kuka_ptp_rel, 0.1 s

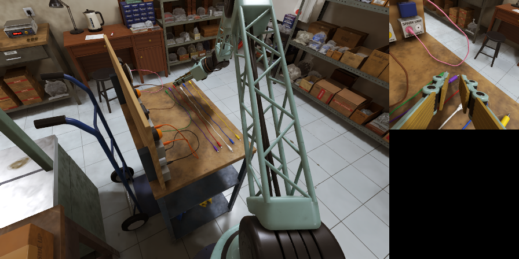R joints 26 60 82 79 49 49, 1045 -211 926, 58 55 -60, 68 -73 0, 24. Torso joints 155. Camera 51 174 1585, 61 -31 -72, -46 -89 0

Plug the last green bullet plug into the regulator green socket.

PTP_REL {A1 -0.58, A2 -0.63, A3 2.72, A4 5.88, A5 -1.73, A6 -3.23}
